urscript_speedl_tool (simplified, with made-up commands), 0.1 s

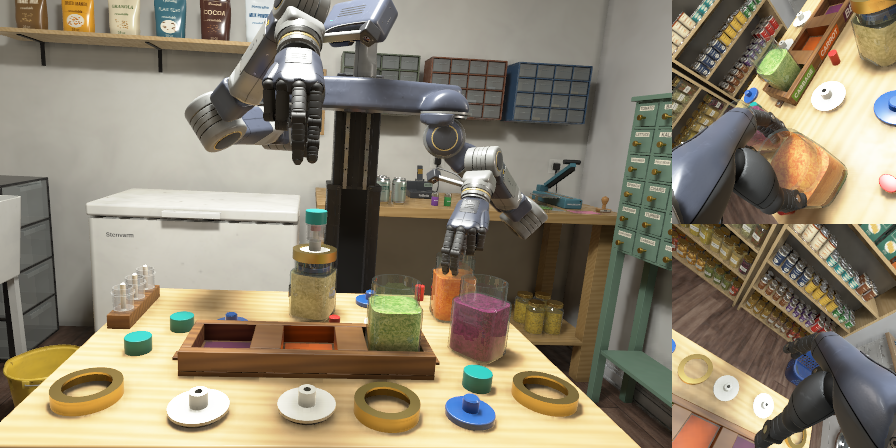R -39 25 613, 0 100 0, 5 0 -100, 96, tips 15 -13 123, 24 106 124, 7 106 126, -10 40 66, -21 39 60. L 260 252 910, 0 100 0, 45 0 89, 70, tips 14 -3 124, 25 -88 126, 7 -88 125, -10 -41 57, -21 -40 52. Base. Camera 1187, 1 19 98, 100 -5 0

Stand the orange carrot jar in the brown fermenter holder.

right: speedl(in_tool([0.003, -0.003, -0.004, 0.00, 0.00, 0.00]), a=5)
right: rq_move(0)
right: set_thumb([0.000, 0.000, 0.000])
right: set_index([0.000, 0.000, 0.000])
right: set_middle([0.000, 0.000, 0.000])
right: set_ring([0.000, 0.000, 0.000])
right: set_little([0.000, 0.000, 0.000])
left: speedl(in_tool([0.000, 0.000, 0.000, 0.00, 0.00, 0.00]), a=5)
left: rq_move(108)
left: set_thumb([0.000, 0.000, 0.000])
left: set_index([0.000, 0.000, 0.000])
left: set_middle([0.000, 0.000, 0.000])
left: set_ring([0.000, 0.000, 0.000])
left: set_little([0.000, 0.000, 0.000])
set_base([0.000, 0.000, 0.00])
